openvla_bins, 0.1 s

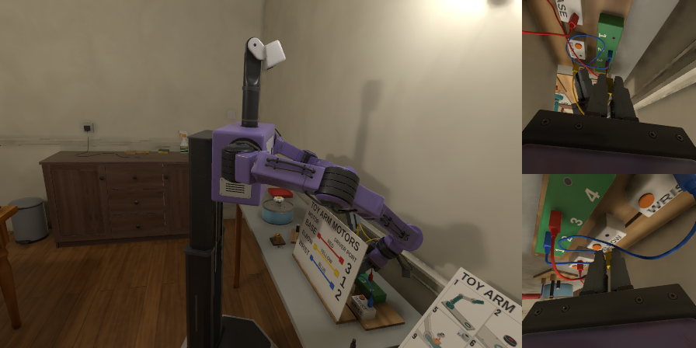R 327 329 952, -53 68 50, -51 22 -83, 11. L 362 211 1072, 9 95 -30, 97 -1 26, 11. Base. Camera 1442, 6 -96 -28

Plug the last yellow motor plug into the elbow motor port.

128 128 128 128 128 128 0 128 128 128 128 128 128 0 128 128 128
